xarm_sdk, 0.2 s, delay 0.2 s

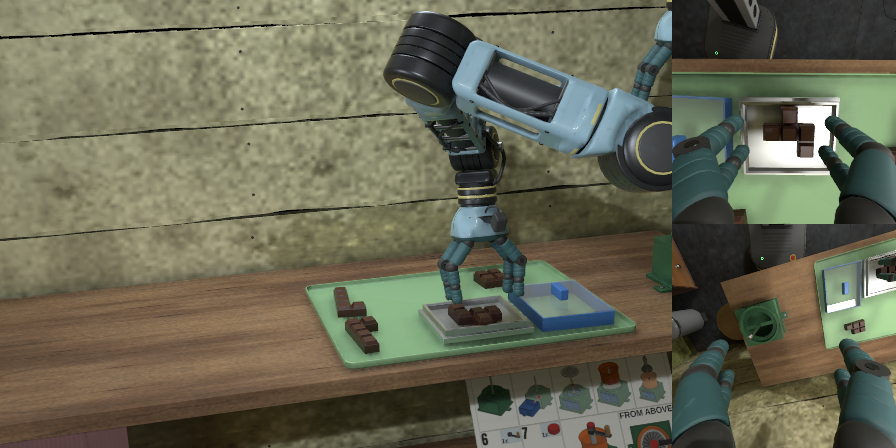R 484 50 343, 0 0 -100, 0 100 0, 112, tips 19 -66 131, 19 66 131, -19 66 131, -19 -66 131. L 335 387 69, -19 -5 -98, -24 97 0, 84, tips 19 50 131, 19 -50 131, -19 -47 131, -19 48 131. Base. Camera -886 570 535, 96 3 -28, 2 -100 -4
right.set_servo_cartesian([484.4, 50.2, 343.4, -179.9, -0.1, 180.0])
right.set_gripper_position(850)
right.move_thumb(18.6, -65.9, 131.1)
right.move_index(18.6, 65.7, 131.2)
right.move_middle(-18.6, 65.7, 131.2)
right.move_ring(-18.6, -65.7, 131.2)
left.set_servo_cartesian([334.9, 386.5, 68.6, -179.7, -11.1, -166.3])
left.set_gripper_position(639)
left.move_thumb(18.6, 50.2, 131.0)
left.move_index(18.6, -50.0, 131.2)
left.move_middle(-18.6, -47.4, 131.2)
left.move_ring(-18.6, 47.6, 131.0)
base.move(0.0, 0.0, 0.0)

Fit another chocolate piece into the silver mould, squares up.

right.set_servo_cartesian([485.0, 49.9, 343.2, -179.9, -0.1, 180.0])
right.move_thumb(18.6, -65.8, 131.2)
left.set_servo_cartesian([431.3, 352.5, 81.1, -179.8, -5.2, -164.2])
left.move_thumb(18.6, 49.7, 131.0)
left.move_index(18.6, -50.1, 131.2)
left.move_middle(-18.6, -49.6, 131.1)
left.move_ring(-18.6, 49.7, 131.0)
